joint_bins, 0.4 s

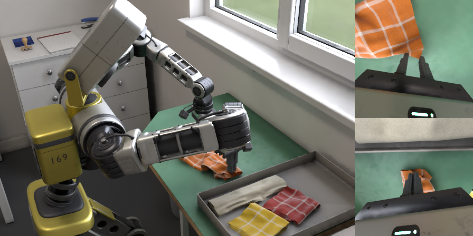R joints 109 33 -121 100 -77 68 138, 448 -146 37, 0 0 -100, -98 -21 0, 2. L joints 109 16 -122 91 110 -64 60, 457 60 31, 0 0 -100, 8 100 0, 28. Torso joints 300. Base. Camera -151 -1078 875, 35 79 -50, 90 -43 -5

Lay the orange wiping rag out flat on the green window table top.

128 128 128 128 128 128 128 0 125 126 127 125 127 129 128 64 128 128 128 128
